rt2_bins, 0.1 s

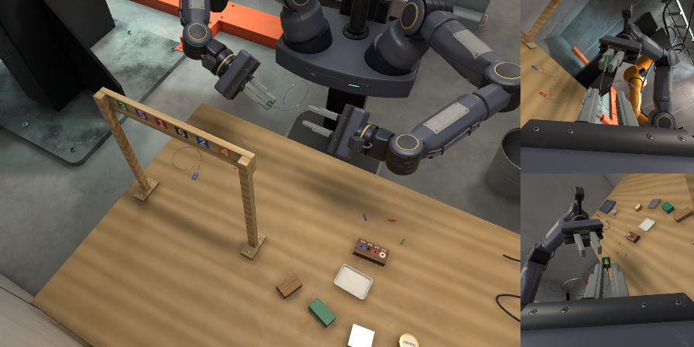R 545 -78 277, 22 91 -35, 68 -40 -61, 11. L 545 28 269, -20 -97 -10, -70 7 71, 25. Camera 1157 190 979, -50 -24 -83, -40 92 -3

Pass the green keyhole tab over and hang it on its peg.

0 131 124 132 118 126 117 255 128 130 128 130 128 126 196
